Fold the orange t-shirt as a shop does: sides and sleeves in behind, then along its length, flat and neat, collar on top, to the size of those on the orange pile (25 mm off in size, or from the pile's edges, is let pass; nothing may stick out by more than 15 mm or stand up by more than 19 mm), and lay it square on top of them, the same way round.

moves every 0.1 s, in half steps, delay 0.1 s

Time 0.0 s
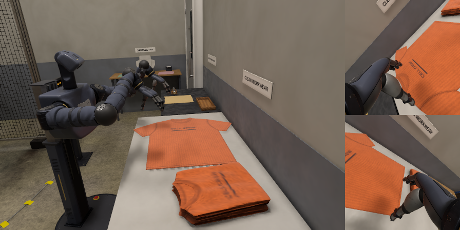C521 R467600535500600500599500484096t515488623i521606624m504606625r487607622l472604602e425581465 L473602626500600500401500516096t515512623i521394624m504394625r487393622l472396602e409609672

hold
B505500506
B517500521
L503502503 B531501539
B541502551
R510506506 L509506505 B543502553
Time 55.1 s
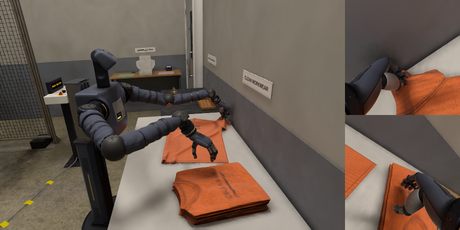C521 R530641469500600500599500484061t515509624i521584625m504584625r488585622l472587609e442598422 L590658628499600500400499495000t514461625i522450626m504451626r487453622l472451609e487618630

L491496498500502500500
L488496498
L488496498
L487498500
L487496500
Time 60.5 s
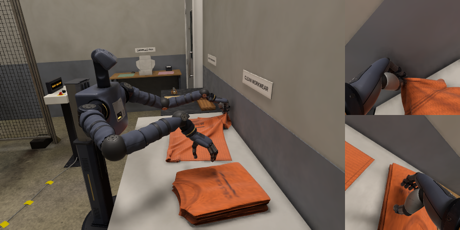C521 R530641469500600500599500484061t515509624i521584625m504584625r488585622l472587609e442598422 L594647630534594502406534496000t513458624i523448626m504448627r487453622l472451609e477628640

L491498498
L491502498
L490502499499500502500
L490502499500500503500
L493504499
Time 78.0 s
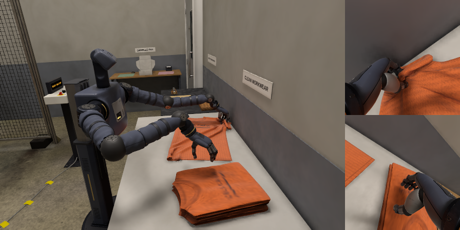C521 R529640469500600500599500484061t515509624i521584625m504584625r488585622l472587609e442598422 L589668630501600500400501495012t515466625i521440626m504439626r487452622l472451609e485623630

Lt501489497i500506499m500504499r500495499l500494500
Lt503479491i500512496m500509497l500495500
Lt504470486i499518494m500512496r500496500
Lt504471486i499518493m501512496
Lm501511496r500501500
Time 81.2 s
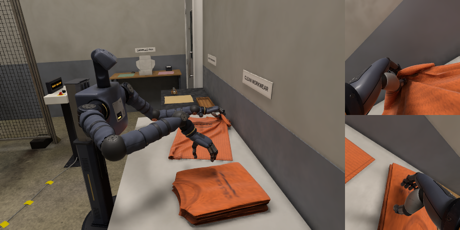C521 R530641469500600500599500484061t515509624i521584625m504584625r488585622l472587609e442598422 L587658630570572503428570496002t515457623i521440626m504440627r487448622l472446610e457650640

L492490501
L490490499
L488490498
L488488498501500498500
L490488499
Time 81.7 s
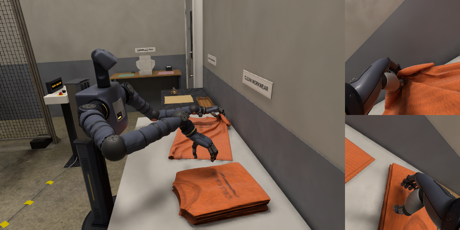C521 R530641469500600500599500484061t515509624i521584625m504584625r488585622l472587609e442598422 L586657630570572503428570496002t515457623i521440626m504440627r487448622l472446610e456651640

L492488501
hold
hold
hold
L491488498
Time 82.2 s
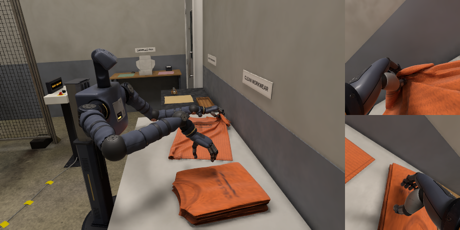C521 R530641469500600500599500484061t515509624i521584625m504584625r488585622l472587609e442598422 L585657630570572504429570496002t515457623i521440626m504440627r487448622l472446610e456651641

L488486498
L486484498
L486484498
L487484500
L488484498
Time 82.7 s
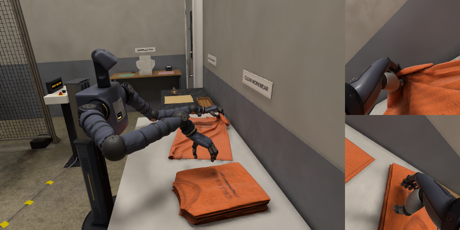C521 R530641469500600500599500484061t515509624i521584625m504584625r488585622l472587609e442598422 L584656630570572504428570496001t515456623i521439626m504441626r487448622l472446610e455651641

hold
L490486497
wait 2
Li499520492
hold
L491486498
L488484498
L487482497
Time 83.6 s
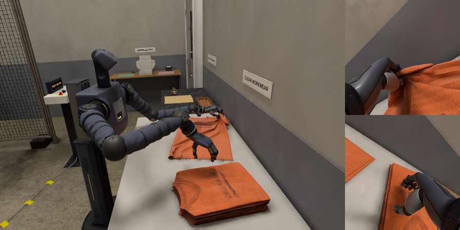C521 R530641469500600500599500484061t515509624i521584625m504584625r488585622l472587609e442598422 L584656630570572504428570496000t515455623i520439626m504442626r487448622l472446610e454651642

L486482498
L484482497
L484480497
L484478497
L484480497
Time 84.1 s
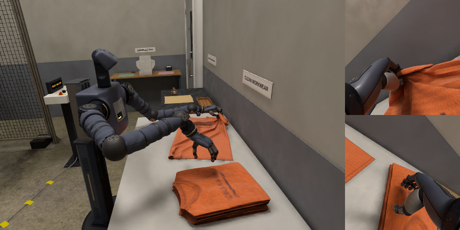C521 R530641469500600500599500484061t515509624i521584625m504584625r488585622l472587609e442598422 L582655631569572504428570496000t515455623i519438627m504442626r487448622l472446610e453652642

hold
hold
L484478497
L483476496
L481474497
L481472497
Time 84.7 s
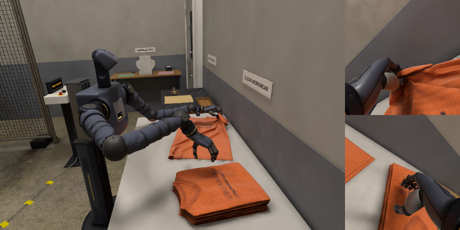C521 R531641469500600500599500484061t515509624i521584625m504584625r488585622l472587609e442598422 L582655630569572504428569496000t515454622i519438627m504442626r487448622l472446610e452652643

L480472496
L478472495
L481478497
Lt503479489
hold
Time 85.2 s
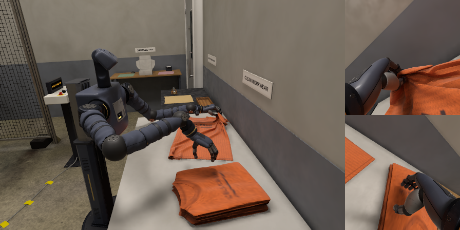C521 R530641469500600500599500484061t515509624i521584625m504584625r488585622l472587609e442598422 L580654630569572504428569496000t515453622i519438627m504442626r487448622l472446610e451652643

hold
hold
hold
L484476497
L480474496
L480472496
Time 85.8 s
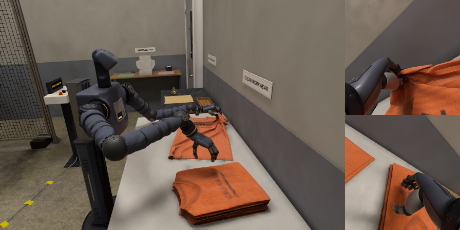C521 R531641469500600500599500484061t515509624i521584625m504584625r488585622l472587609e442598422 L580654630569572504428569496000t515452622i519438627m504442626r487448622l472446610e451652643

L480472496
L477474496
L481478497
hold
hold
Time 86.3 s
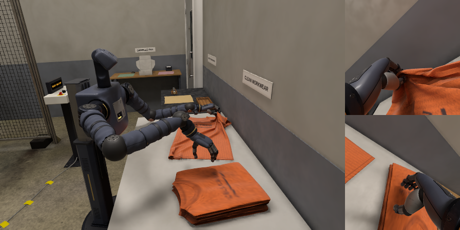C521 R530641469500600500599500484061t515509624i521584625m504584625r488585622l472587609e442598422 L578652630569572504428569496000t516451621i520438627m504442626r487448622l472446610e450652644

hold
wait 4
R501494511503498497500
R511492525502496494500
R518492534504494493500
R522492542505492491500
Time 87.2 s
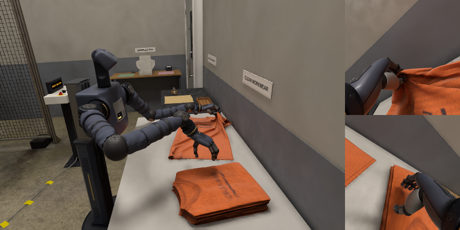C521 R532641472502600501599499486061t515509624i521584625m504584625r488585622l472587609e444598423 L578652630569572504428569496000t516451621i520438627m504442626r487448622l472446610e450652645

R525492548505492491500
R531492553506490490500
R535494558508490488500
R536494562509488489500
R539494565510488488500
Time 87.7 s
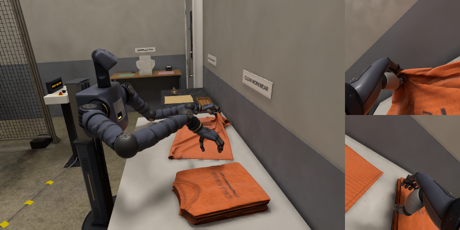C521 R542640486509599506599491494061t515509624i521584625m504584625r488585622l472587609e452600430 L578652630569572504428569496000t516451621i520438627m504442626r487448622l472446610e450652645

R541496566509486486500
R543496567509486486500
R544496566512486486500
R544498566512486486500
R542502565512486486500
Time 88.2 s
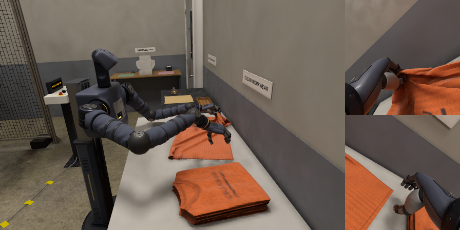C521 R556639506518597517598481506061t515509624i521584625m504584625r488585622l472587609e462604442 L578652630569572504428569496000t516451621i520438627m504442626r487448622l472446610e450652645

R541506563510486488500
R539508559510486488500
R539508554512486489500
R534508550511488491500
R531508544508488491500 L488482495
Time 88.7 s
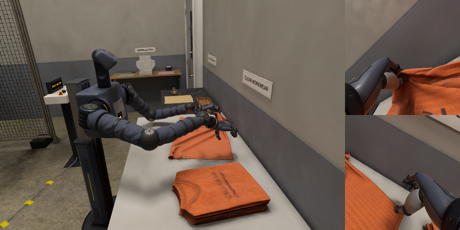C521 R569642524524592530594470517061t515509624i521584625m504584625r488585622l472587609e470608456 L578652630569572504428569496000t516451621i520438627m504442626r487448622l472446610e450652645

R527508539508490491500
R521506531508492494500
R515504523505494494500
R507500511504496495500
hold
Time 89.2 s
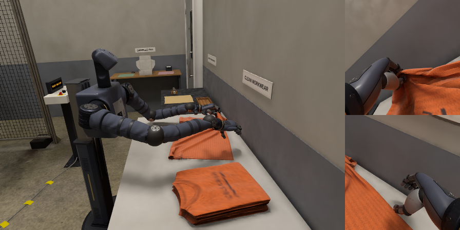C521 R578645535526589538590463523061t515509624i521584625m504584625r488585622l472587609e474610469 L578652630569572504428569496000t516451621i520438627m504442626r487448622l472446610e450652644

hold
hold
hold
R493494499
R491492498
R488490495
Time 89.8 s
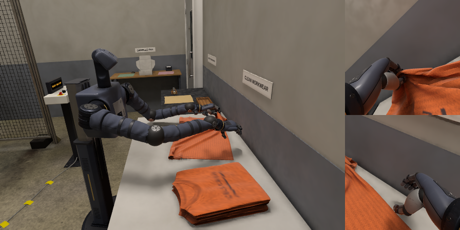C521 R578646535526588539590463524061t515509624i521584625m504584625r488585622l472587609e474611470 L578652630569572504428569496000t516451621i520438627m504442626r487448622l472446610e450652644

R490490497
hold
R493494499
hold
hold
L497478497499500502500
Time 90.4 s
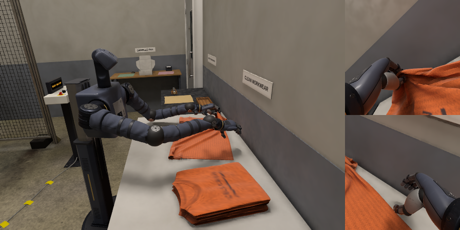C521 R577645535526588539590463524061t515509624i521584625m504584625r488585622l472587609e474610469 L578652630569572504428569496000t516451621i520438627m504442626r487448622l472446610e450652644

L507474498499500504500
L510472498500502506500
L510472501499502507500
L512474502499500507500
L511474499499500507500
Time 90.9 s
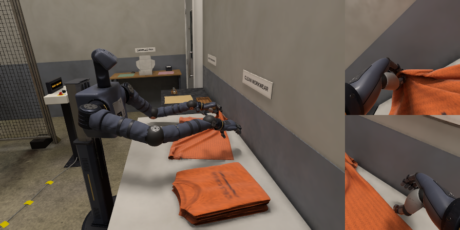C521 R577645535527588539590462524061t515509624i521584625m504584625r488585622l472587609e474610469 L581650631565576503424565496000t516451621i520438627m504442626r487448622l472446610e455648646

L513476500501500508500
L513474500501500508500
L512474502499500510500
L512474502499500510500
L512472502501500508500e526468506
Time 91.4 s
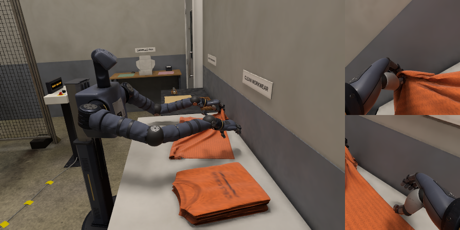C521 R577645535527588539590462524061t515509624i521584625m504584625r488585622l472587609e474610469 L586646631558581503419558496000t516451621i520438627m504442626r487448622l472446609e462641647

L512472502501500508500
L512472502498500509500m500509496
L513472500498500509500
L513472500499500510500
L511472499499500510500i500521492l501501500
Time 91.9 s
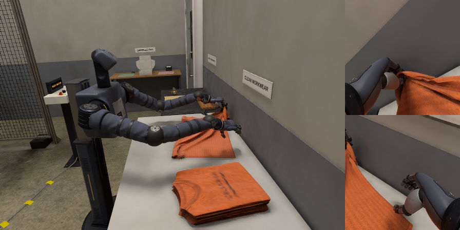C521 R577645535527588539590462524061t515509624i521584625m504584625r488585622l472587609e474610469 L590643632550587502413550495000t516451621i519438627m503443626r487448622l472446609e469634646

L510472501499500510500
L510468501499502510500
L506472500500502506500
L498476499
hold
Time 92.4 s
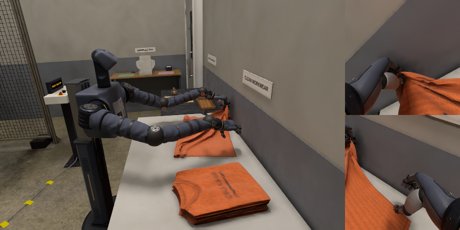C521 R577645535527588539590462524061t515509624i521584625m504584625r488585622l472587609e474610469 L594641632541591502409541496000t516451622i519439626m503443626r487448622l473447609e475628643

hold
hold
L496478499
L494474498
L493474499
L494472500
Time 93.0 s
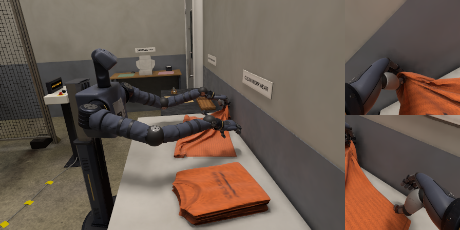C521 R577645535526588539590463524061t515509624i521584625m504584625r488585622l472587609e474610469 L594640632540591502409540496000t516451622i519439626m503443626r487448622l473447609e476628643

L494472500
L494474498
hold
hold
hold
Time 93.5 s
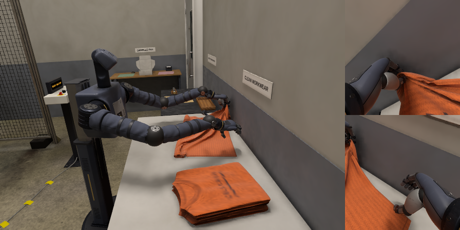C521 R577645535526588539590463524061t515509624i521584625m504584625r488585622l472587609e474610469 L594639632540591502409540496000t516451622i519439626m503444626r487448622l473447609e476628643

L493474499
L493472499
L493472499t503480489
L493470499
L493468499
L494468498
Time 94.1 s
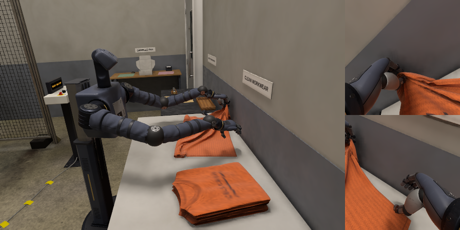C521 R577645535526588539590463524061t515509624i521584625m504584625r488585622l472587609e474610469 L593639632540592502409540496000t516451622i519439626m503444626r487448622l473447609e476627643

hold
hold
hold
L491472498
L491468498
L491468498
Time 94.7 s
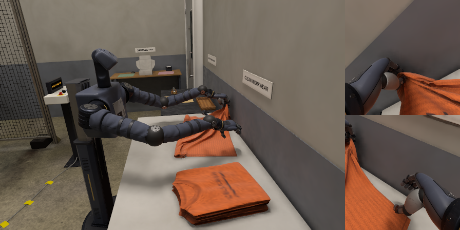C521 R577645535526588539590463524061t515509624i521584625m504584625r488585622l472587609e474610469 L593638632540592502409540496000t516451622i519439626m503444626r487448622l473447609e476627643

L491468498
L491464498
hold
hold
L493472499
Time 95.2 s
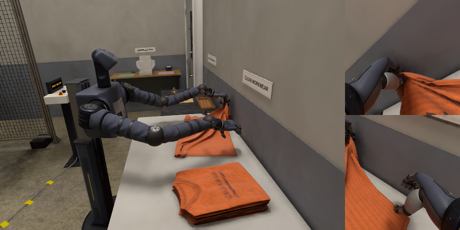C521 R577645535526588539590463524061t515509624i521584625m504584625r488585622l472587609e474610469 L593636632540592502409540496000t516451622i519439626m503444626r487448622l473447609e476627644

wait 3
L493472496
L493470496
L491468498
L491466498
L493466499
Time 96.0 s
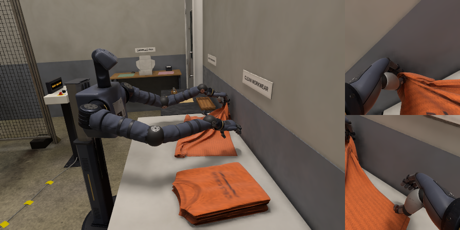C521 R577645535526588539590463524061t515509624i521584625m504584625r488585622l472587609e474610469 L593635632540592502409540496000t516451622i519439626m503444626r487448622l473447609e476626644

L493468499
hold
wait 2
L491470498
L491468498
L491468498
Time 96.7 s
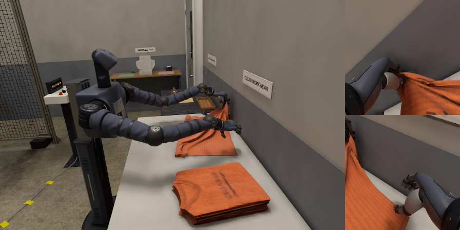C521 R577645535526588539590463524061t515509624i521584625m504584625r488585622l472587609e474610469 L593634632540592502408540496000t516451622i519439626m503444626r487448622l473447609e476626644

L491468498
L491466498
L493466499
hold
hold
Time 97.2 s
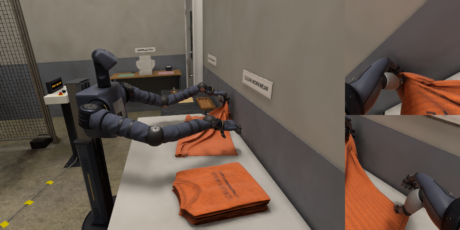C521 R577645535526588539590463524061t515509624i521584625m504584625r488585622l472587609e474610469 L593632632540592502409540496000t516451622i519439626m503444626r487448622l473447609e476625644

hold
L491466498
L490458497
L488454498
L490456499
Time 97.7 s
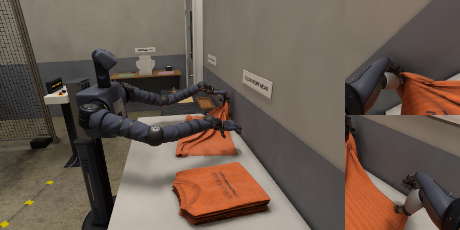C521 R577645535526588539590463524061t515509624i521584625m504584625r488585622l472587609e474610469 L592630632540592502409540496000t516451622i519439626m503444626r487448622l473447609e477625644

L490456499
L490458499
L491462498
hold
hold
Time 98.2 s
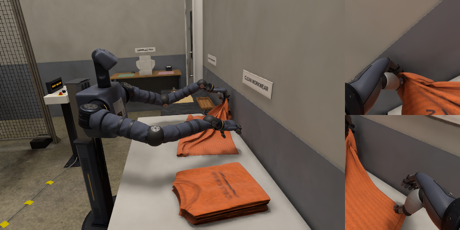C521 R577645535526588539590463524061t515509624i521584625m504584625r488585622l472587609e474610469 L592627632540592502409540496000t516451622i519439626m503444626r487448622l473447609e477623644

hold
L490468499
L488460498
L488456498
L490456499
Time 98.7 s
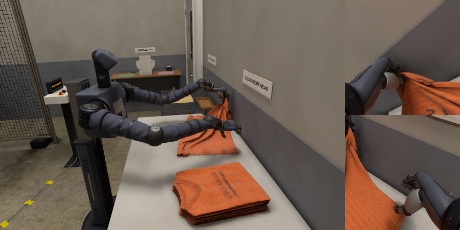C521 R577645535526588539590463524061t515509624i521584625m504584625r488585622l472587609e474610469 L592625632540592502409540496000t516451622i519439626m503444626r487448622l473447609e477623644

L490456499
L488456498
hold
hold
hold
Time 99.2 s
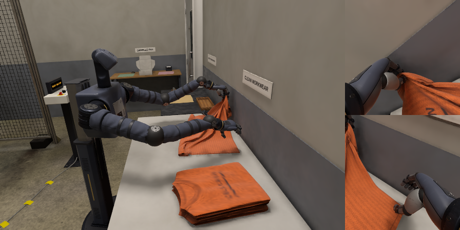C521 R577645535526588539590463524061t515509624i521584625m504584625r488585622l472587609e474610469 L591621632540592502409540496000t516451622i519438627m503444626r487448622l473447609e478621644

hold
hold
hold
hold
hold
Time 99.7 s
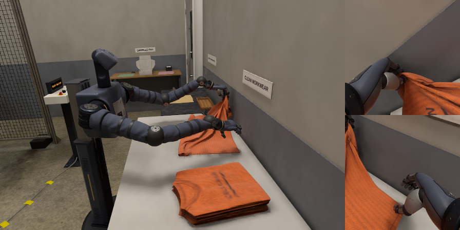C521 R577645535526588539590463524061t515509624i521584625m504584625r488585622l472587609e474610469 L591621632540592502409540496000t516451622i519438627m503444626r487448622l473447609e478621644

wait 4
R488496498496504502500
R483498496492508506500
R480500493487510510500
R477502493485512511500
R473506495484514513500
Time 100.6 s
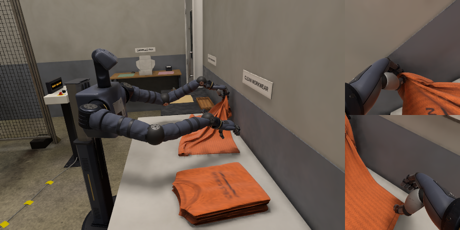C521 R575646534523592531593470521061t515509624i521584625m504584625r488585622l472587609e474608468 L591621632540592502409540496000t516451622i519438627m503444626r487448622l473447609e478621644

R472510492483514514500
R474512494483512514500
R474516494484512516500
R473520495484512516500
R474522496483510514500
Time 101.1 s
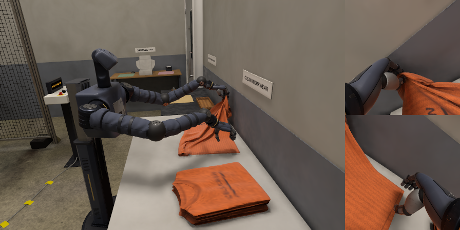C521 R568652532512598514598486512061t515509624i521584625m504584625r488585622l472587609e475605470 L591621632540592502409540496000t516451622i519438627m503444626r487448622l473447609e478621644

R477526496484508516500
R479528498486508514500
R483528496489506509500
R487526497495504506500
R490524497
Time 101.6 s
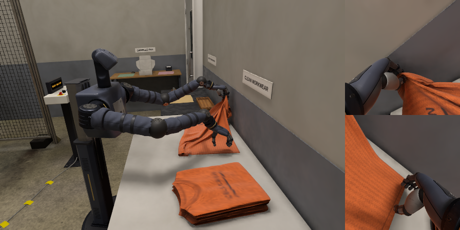C521 R564660531501600500600499505061t515509624i521584625m504584625r488585622l472587609e477605476 L591621632540592502409540496000t516451622i519438627m503444626r487448622l473447609e478621644

R493518499
R494508498
R494500498
hold
hold
hold
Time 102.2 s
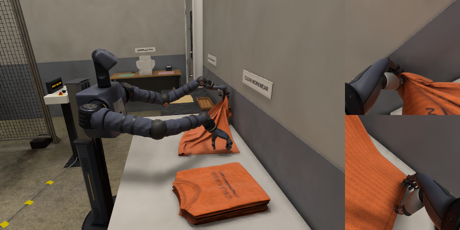C521 R563664531500600500600500505061t515509624i521584625m504584625r488585622l472587609e476607478 L591621632540592502409540496000t516451622i519438627m503444626r487448622l473447609e478621644

R496500499
R496504499
R494506498498500499500
R494506498
R494504498
R496502499
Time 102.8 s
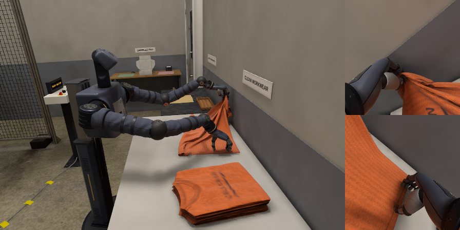C521 R563667531500600499600500505061t515509624i521584625m504584625r488585622l472587609e476608478 L591621632540592502409540496000t516451622i519438627m503444626r487448622l473447609e478621644

R496502499
R494502498
R494500498
R494498498
R494498498
